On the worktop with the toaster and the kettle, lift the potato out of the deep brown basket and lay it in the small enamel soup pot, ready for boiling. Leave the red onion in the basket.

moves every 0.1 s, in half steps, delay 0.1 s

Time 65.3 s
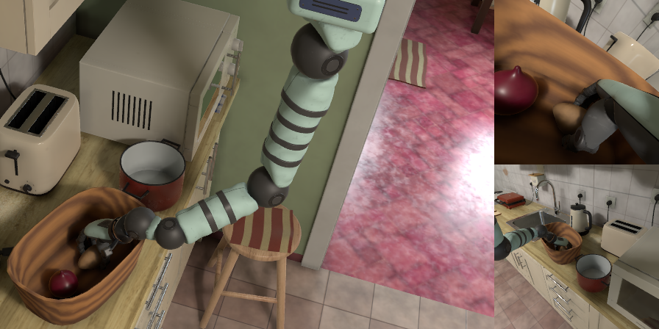C542 R461859541492600496422496562053t515511624i523578626m505579625r487575622l466573610e560784545

Rt501515499i500495499m500496500
Rt501522497i499491498m500494499
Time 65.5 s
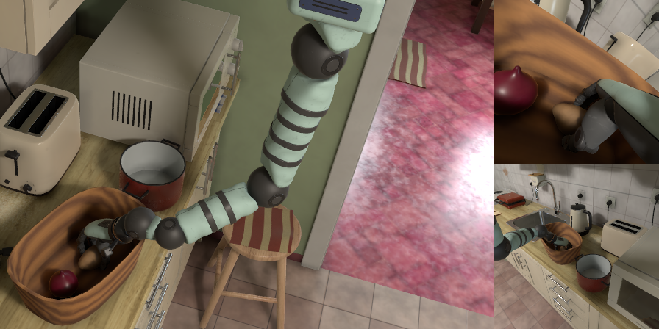C542 R461859541492600496422496562052t515511625i523577626m505580625r487573622l467571610e560784545

Rt501521497i499490498
Rt501521496i499487498m500492498r500496499l500498500
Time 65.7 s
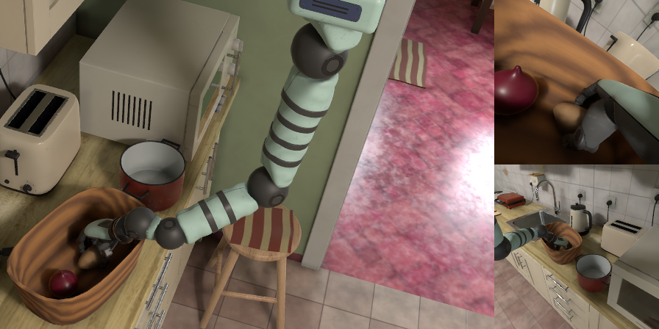C542 R461859541492600496422496562049t515514625i523578625m505579625r487574622l466574610e560784545

hold
hold
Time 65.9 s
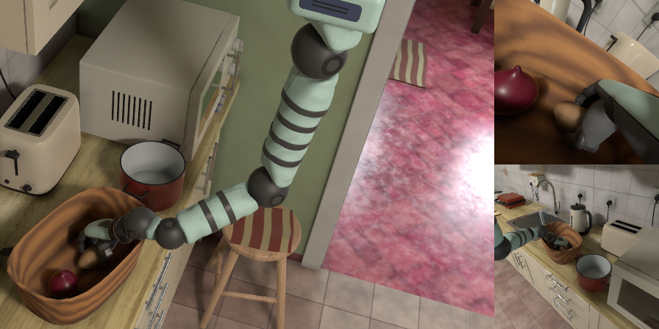C542 R461859541492600496422496562049t515514624i523578625m505579625r487574622l466574610e560784545

R501482504500498506500
R507462510501494513500
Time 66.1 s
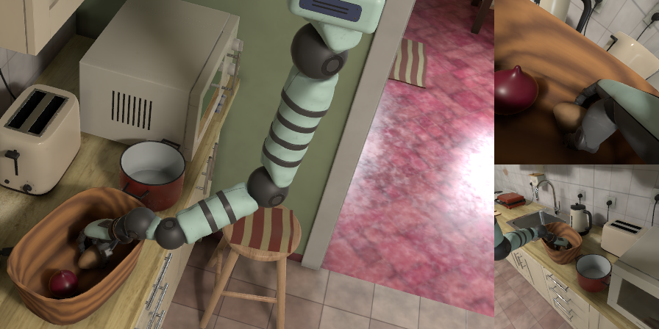C542 R461859541492600496422496562048t515514624i523577625m505578625r487573621l467572610e560784545

R513444518503492517500
R516428524503490523500
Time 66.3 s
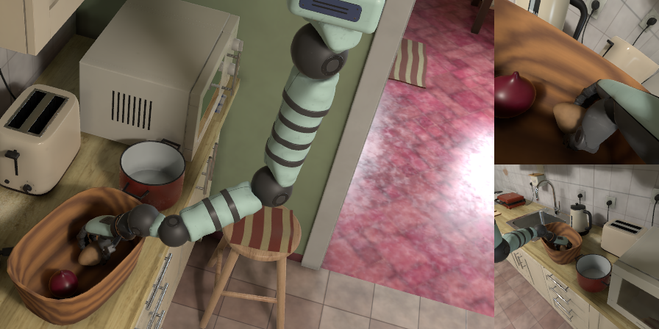C542 R461855542487599496421492561048t515514624i523577625m505578625r487573621l467572610e564785547

R518416533503490523500
R525412542504492518500
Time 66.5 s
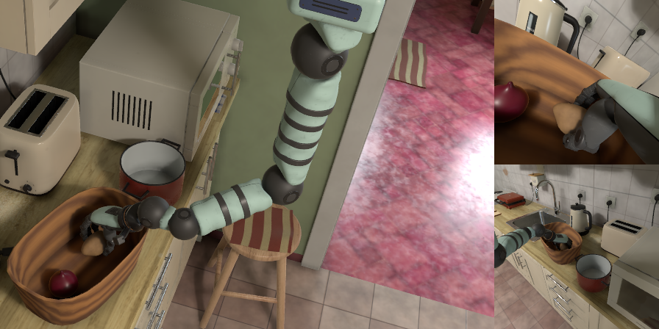C542 R462847545479598497420485557048t515514624i523577625m505578625r487572621l467572610e571785550

R526412551506494514500
R528418559506496508500
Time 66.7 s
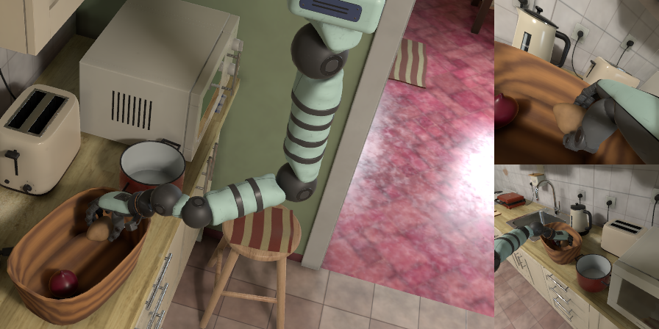C542 R465837549472596497419478555048t515514624i523577625m505578625r487572621l467572610e579784553

R530428566508500506500
R533438575510502504500
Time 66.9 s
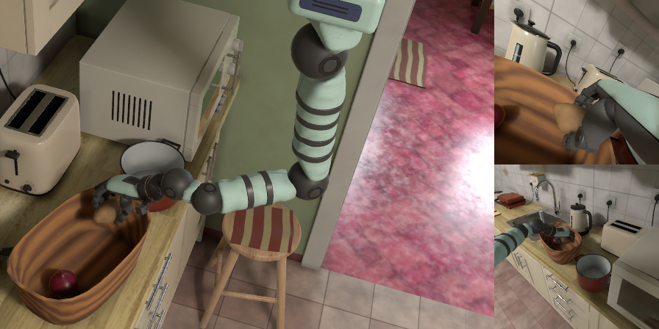C542 R468828556469595499419474553048t515514624i523577625m505578625r487572621l467572610e585783555

R537450582510506501500
R540464588510508499500t503521497m500493499
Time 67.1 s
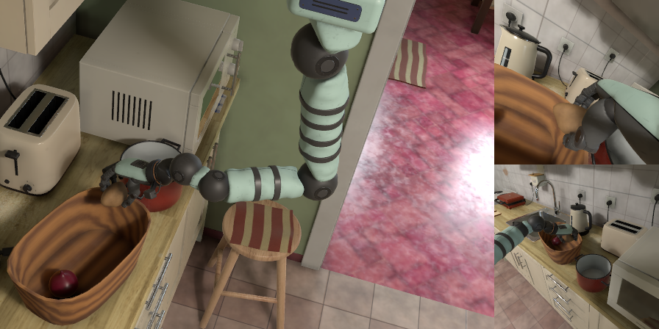C542 R471821564468595503420471552048t515514624i523577625m505578625r487572621l467572610e591782554

R538480592508510497500
R541492595507510496500
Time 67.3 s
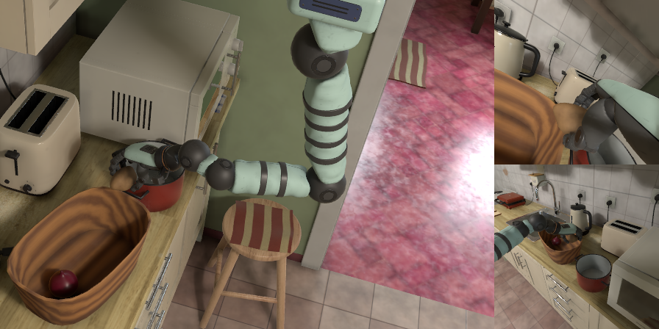C542 R476816574468595507421469553048t515514624i523577625m505578625r487572621l467572610e595782551

R540506593506510494500
R538518592504510493500
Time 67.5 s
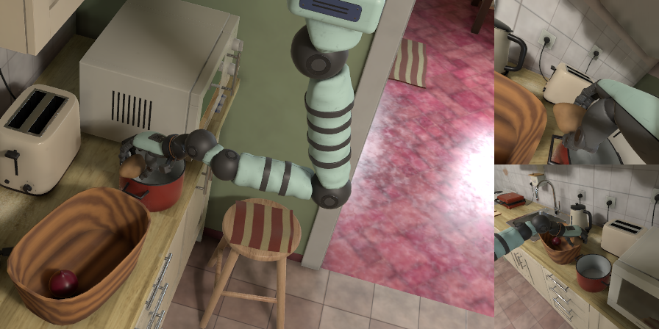C542 R480816585470595511423469555049t516514624i523577625m505577625r487572621l467572610e596781545

R531530582504508493500
R527536569503506492500
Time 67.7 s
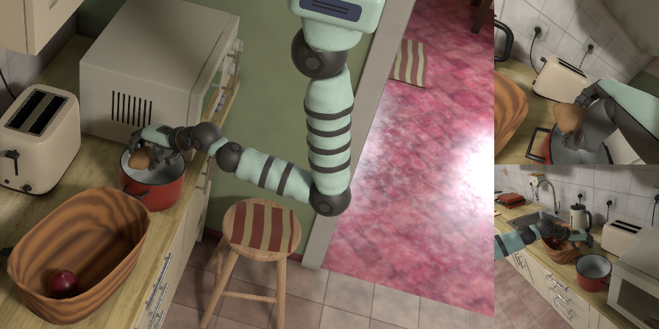C542 R484818595473595513424471558048t516514624i523577625m505577625r487572621l467572610e594781539

R520538551501504493500
R513534535501502493500
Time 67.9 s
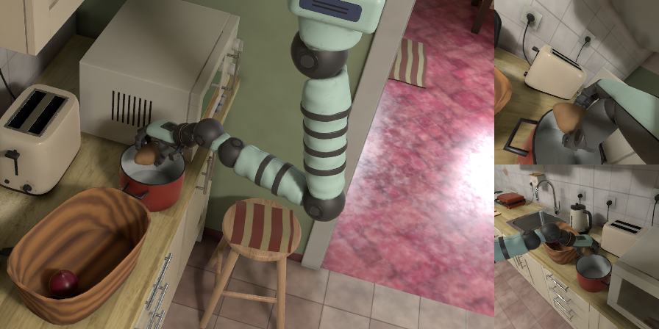C542 R488822603477596515424472559048t516514624i523577625m505577625r487572621l467572610e591782536

R507520518t501522496r500498500
hold
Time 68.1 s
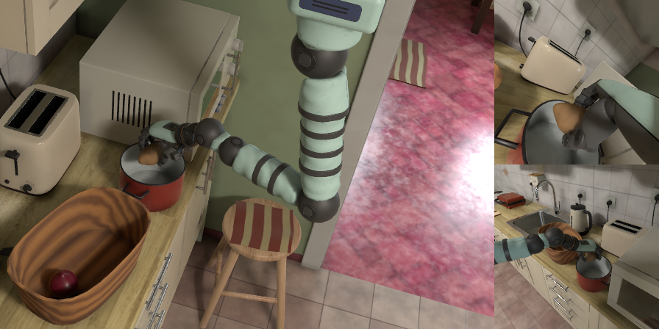C542 R489826607479597516424474560048t516514624i523577625m505577625r487572621l467572610e588782535

hold
hold
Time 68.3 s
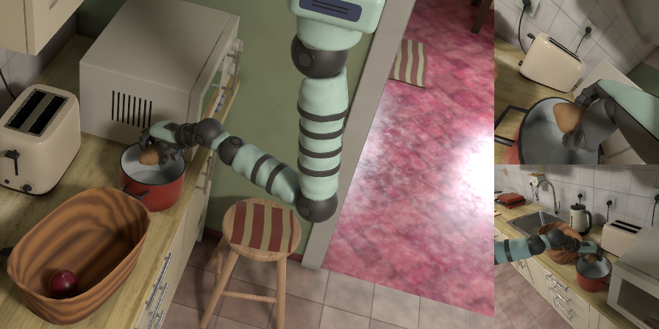C542 R489827608480597516424474560048t516514624i523577625m505578625r487572622l467572610e587782535

R499518501496500496500
R499542504494500492500
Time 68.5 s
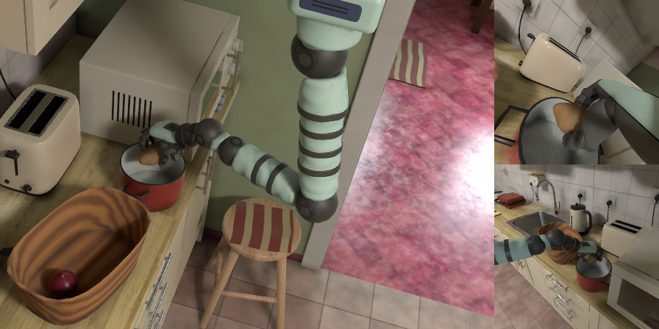C542 R489827608480597516424474560048t516514624i523577625m505578625r487572622l467572610e588782535

R496556504493500490500
R497564503490500490500
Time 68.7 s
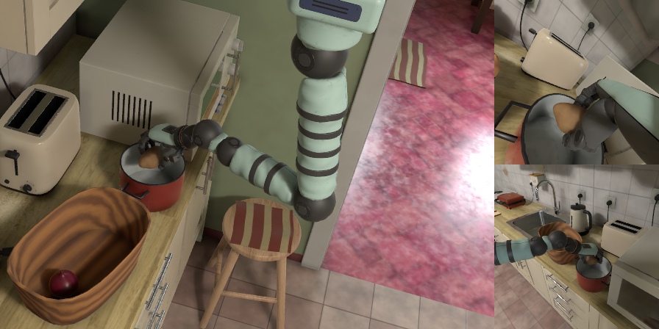C542 R489831609483598514423478560048t516514624i523577625m505578625r487572622l467572610e586783537

R496566504490500490500
R496564504494500492500
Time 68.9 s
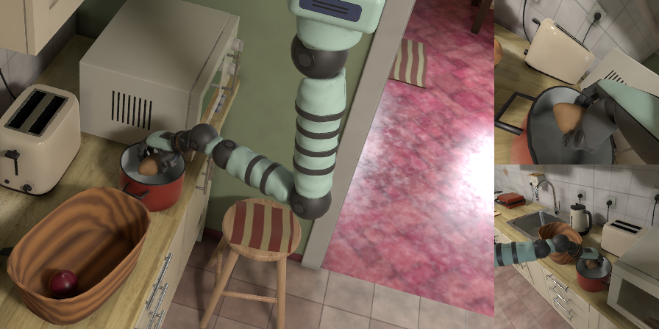C542 R489839609487599510422484561048t516514624i523577625m505578625r487572622l467572610e583783539

R497560503497500494500
R499552501
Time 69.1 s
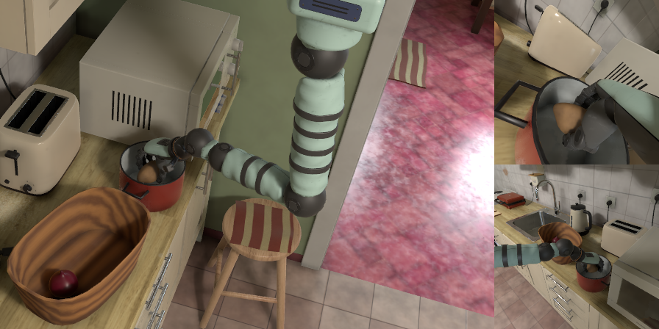C542 R489846609490599508422488561048t516514624i523577625m505578625r487572622l467572610e581784541

R499542501
R497534500
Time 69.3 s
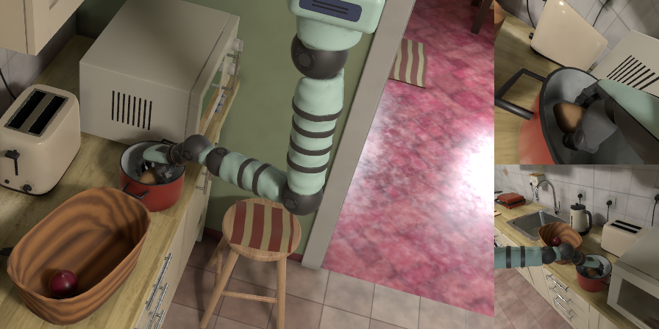C542 R489852609492599507422489561048t516514624i523577625m505578625r487572622l467572610e579784542

R497528500
R499520501
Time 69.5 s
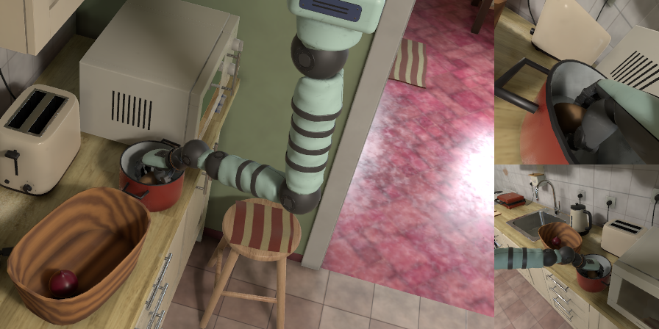C542 R488856609491599507422489561048t516514624i523577625m505578625r487572622l467572610e578784543

hold
R500500500
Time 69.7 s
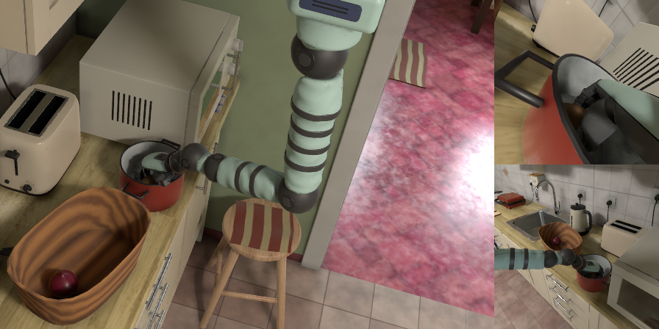C542 R488859609491599507422489561048t516514624i523577625m505578625r487572622l467572610e578784543

hold
hold
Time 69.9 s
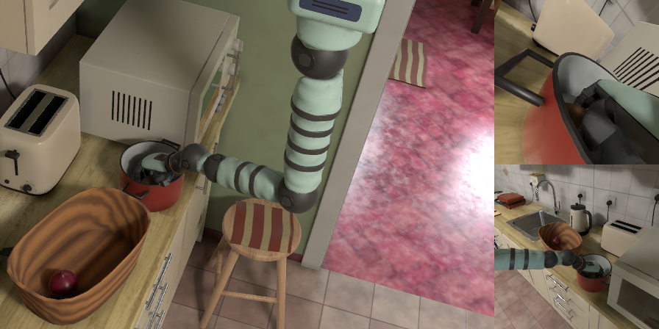C542 R488859610491599507422489561048t516514624i523577625m505578625r487572622l467572610e577784543

R500500500t500516498i499491499m500495499
Rt500506500i500497500m500498500r500499500
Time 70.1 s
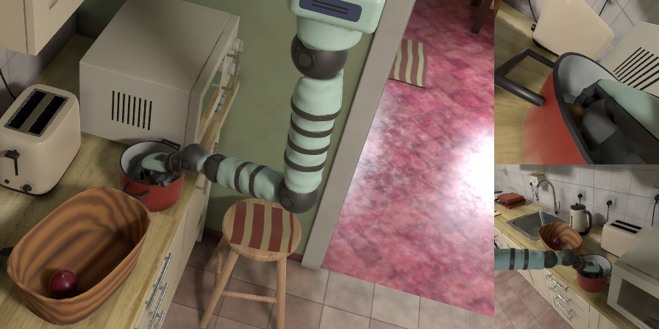C542 R488859609491599507422489561048t516514624i523577625m505578625r487572622l467572610e578784543

Rt500499500i500501500m500501500r500501500
Rl500501500
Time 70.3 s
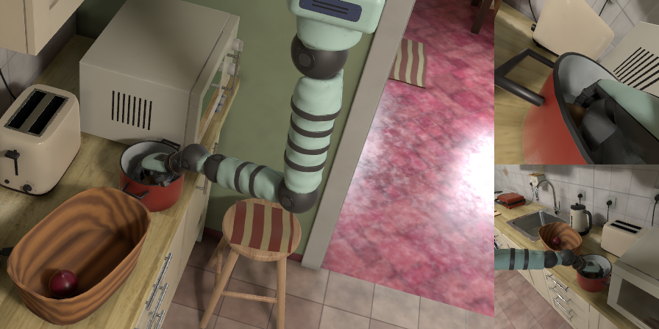C542 R488859609491599507422489561049t515513624i523577626m505578626r487572622l467572610e578784543

Ri500501500m500501500r500501500l500502500
Rt500499500i500501500m500501500r500501500
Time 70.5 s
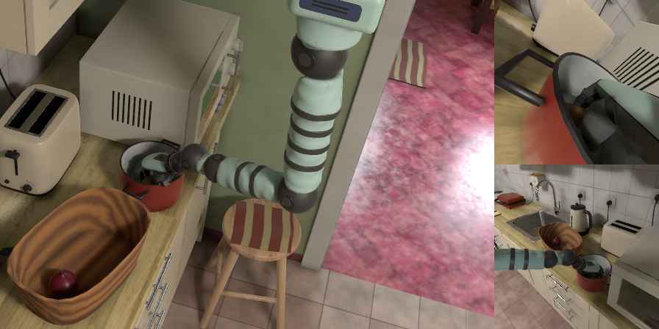C542 R488859610491599507422489561052t515512624i523578626m505579626r487573622l467572610e577784543

Rt500497500i500503500m500503500r500504500l499504500
Rt500494500i501507500m500506500r499508500l498508500
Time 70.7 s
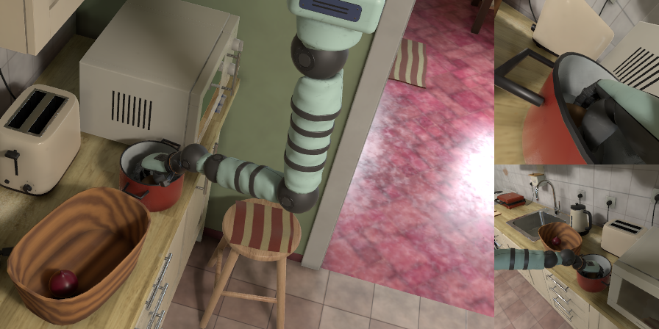C542 R488859610491599507422489561053t515512624i523579626m505580626r487574622l466573610e577784543

Rt500492500i501509500m500509500r499514500l497514500
Rt500494500i501508500m500508500r499513500l497512499
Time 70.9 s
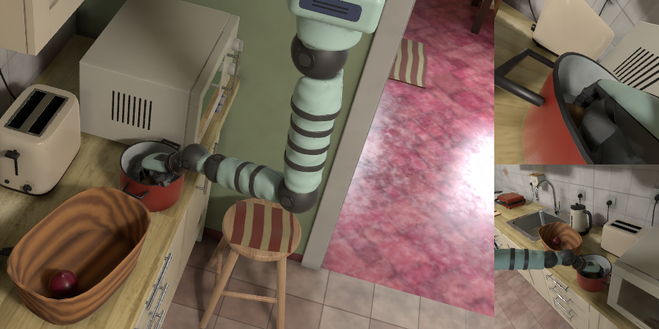C542 R488859610491599507422489561058t515509624i524582626m505582626r487577622l466577610e577784543

Rt500497500
Rl500502499
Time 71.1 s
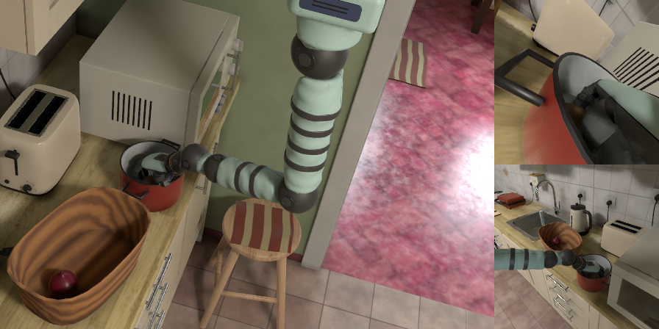C542 R488859610491599507422489561069t515504625i524588626m505588626r486587622l463588609e578784543

R500498500
R500482500
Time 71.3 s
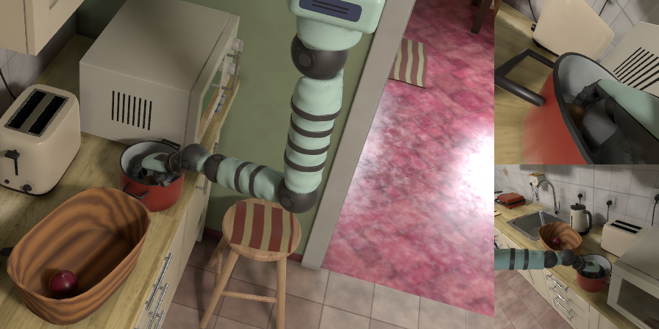C542 R488859609491599507422489561071t515503624i524589626m505590626r485590622l464586610e578784543

R500462500501500501500
R501442499501500504500
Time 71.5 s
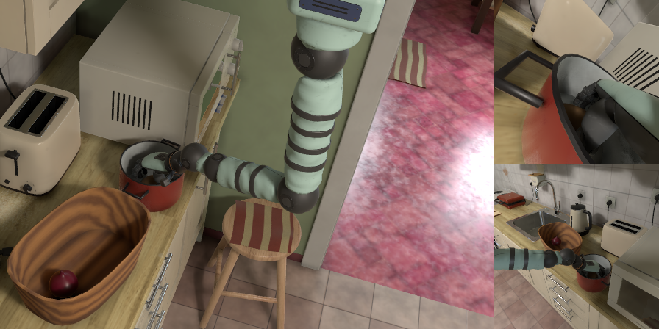C542 R488857610491599507422489561071t515503624i524589626m505590626r485590622l464586610e578784543

R503426497503500506500
R504412499507500507500
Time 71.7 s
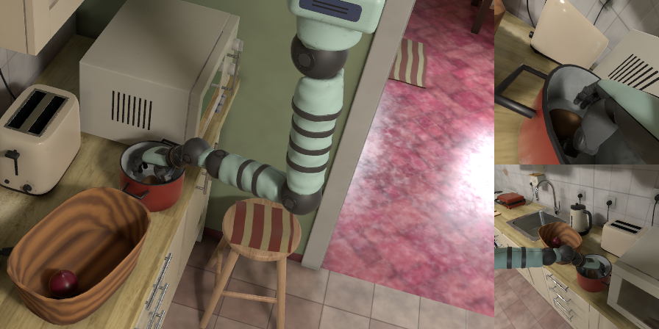C542 R488851609490599508422487561071t515503624i524590626m505590626r485590622l464586610e580784542

R507404496508500508500
R513404490507500510500
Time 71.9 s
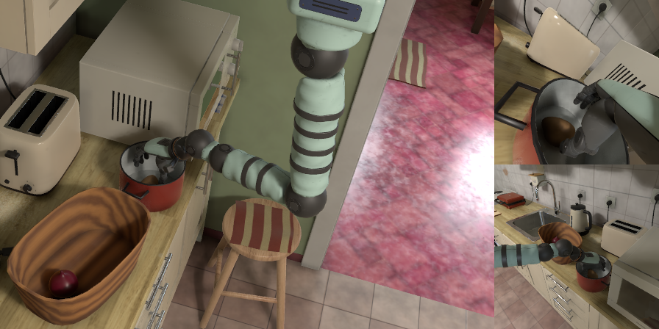C542 R489841609487599510422484561071t515503624i524590626m505590626r485590622l464586610e583783539

R516406487508500511500
R520418483508498511500
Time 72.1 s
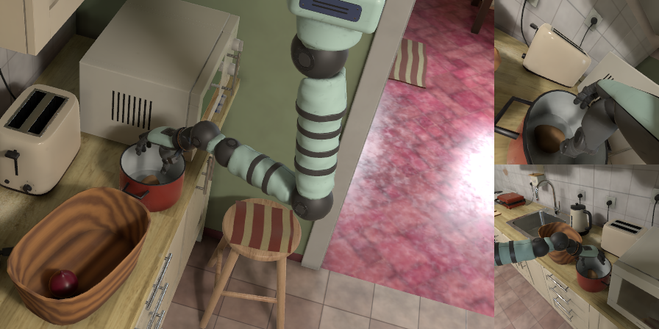C542 R490830608483598513423479560071t515503624i524590626m505590626r485590622l464586610e586783536

R524430479508498511500
R525446480507500510500
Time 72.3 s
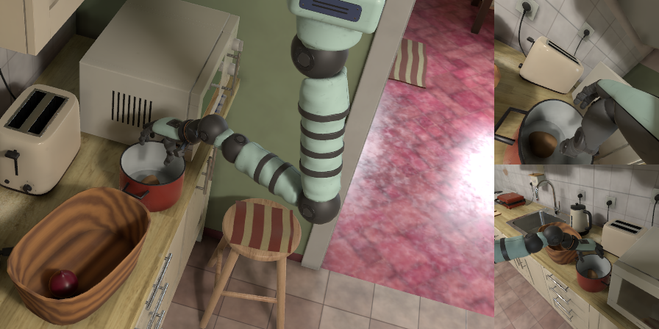C542 R492821607479596516424473559071t515503624i524590626m505590626r485590622l464586610e590781533

R523462483506500508500
R513480490
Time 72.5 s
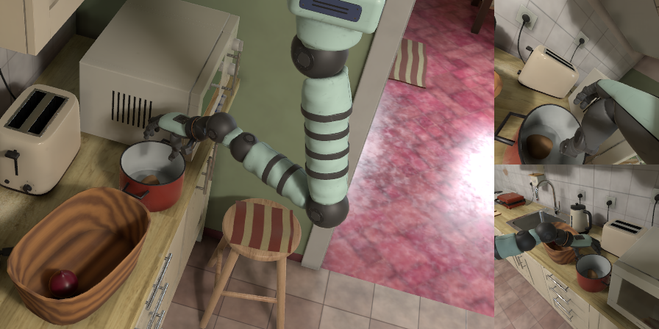C542 R495814604475595519425469558071t515503624i524590626m505590626r485590622l464586610e594780529

hold
hold
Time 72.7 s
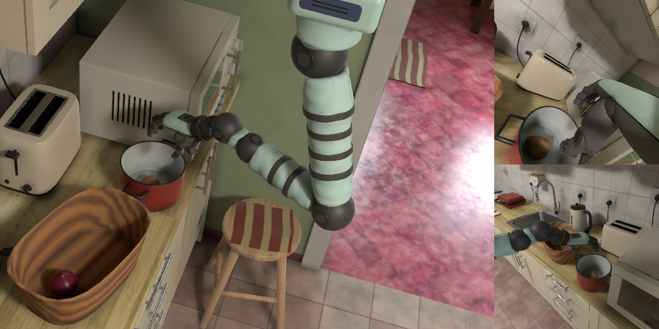C542 R496812603473594520426466558071t515503624i524590626m505590626r485590622l464586610e596778527

hold
hold
hold
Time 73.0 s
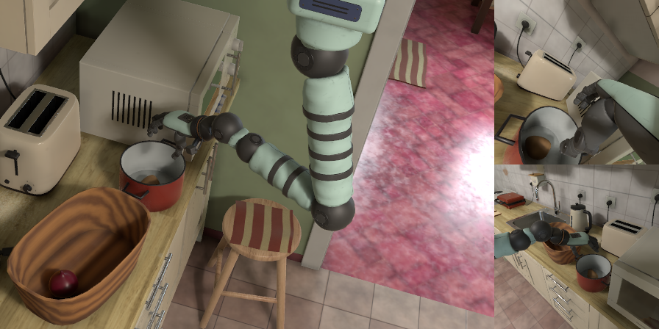C542 R496812603473594520426466558071t515503624i524590626m505590626r485590622l464586610e596778527

hold
hold
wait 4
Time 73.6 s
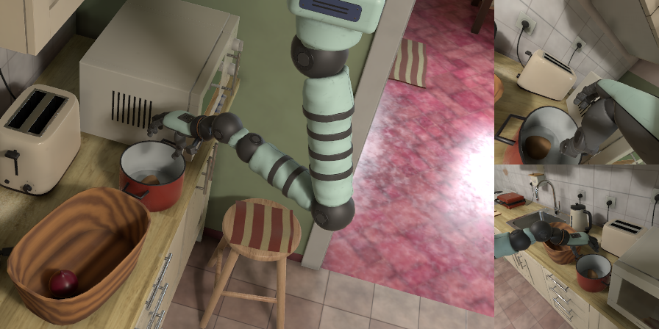C542 R496812603473594520426466558071t515503624i524590626m505590626r485590622l464586610e596778527

hold
hold
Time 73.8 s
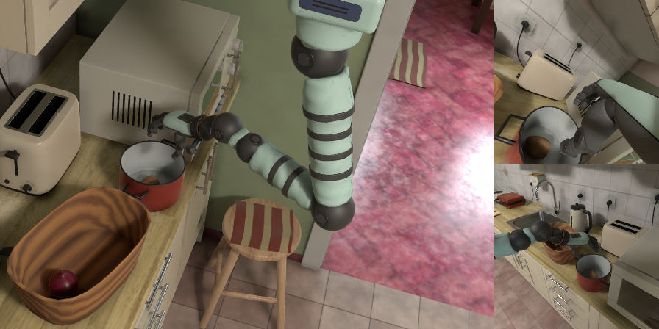C542 R496812603473594520426466558071t515503624i524590626m505590626r485590622l464586610e596778527

hold
hold
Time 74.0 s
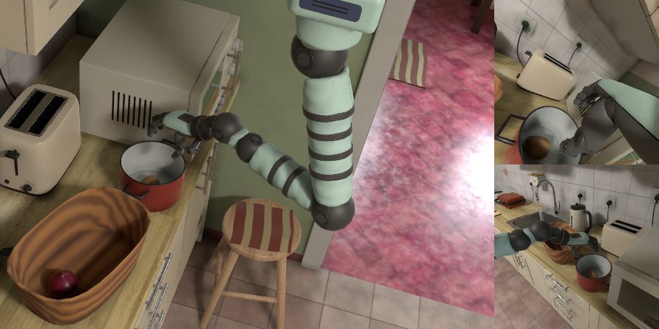C542 R496812603473594520426466558071t515503624i524590626m505590626r485590622l464586610e596778527

hold
hold
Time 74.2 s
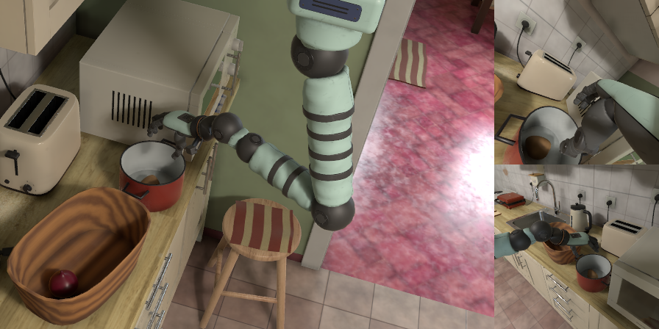C542 R496812603473594520426466558071t515503624i524590626m505590626r485590622l464586610e596778527

done
